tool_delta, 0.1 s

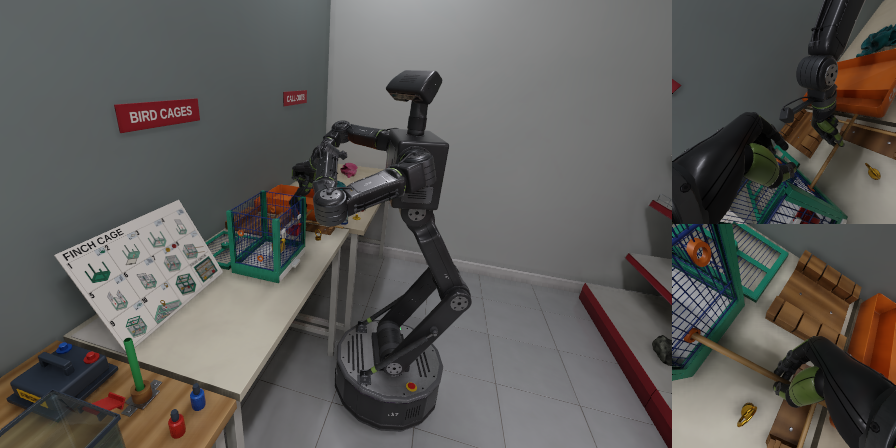R -123 603 1405, 34 89 -30, -87 42 28, 5, tips 15 36 124, 23 56 126, 6 56 126, -10 43 56, -22 42 51. L -109 416 1283, -18 97 19, 66 26 -70, 11, tips 15 -28 124, 15 -65 125, 7 -43 74, -10 -40 66, -21 -39 60. Base. Camera 691, 2 41 91, 100 -5 0

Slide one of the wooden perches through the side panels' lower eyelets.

R507500500500500500495t501514495i499493497m500494497r500500500l501499501 L493499500496500496500t500500500i499499500m500500500r500500500l500500500 B500500500
